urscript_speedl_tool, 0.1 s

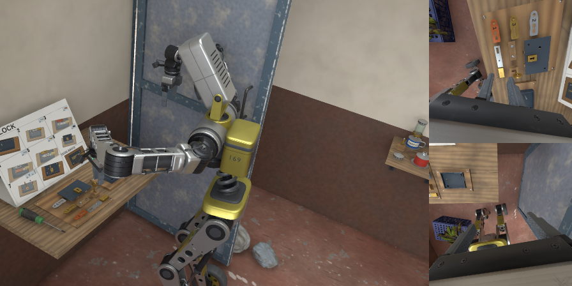R -79 853 1690, 0 100 0, 28 0 96, 110. L -305 1054 1323, 0 100 0, -63 0 78, 29. Base. Camera 2005, 8 53 85, 99 -14 0

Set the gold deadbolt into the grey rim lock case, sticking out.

speedl(in_tool([-0.002, 0.004, 0.001, 0.00, 0.00, 0.00]), a=5) # right
rq_move(0) # right
speedl(in_tool([-0.011, -0.001, 0.173, 0.02, 0.00, -0.94]), a=5) # left
rq_move(187) # left
set_base([0.000, 0.000, 0.00])
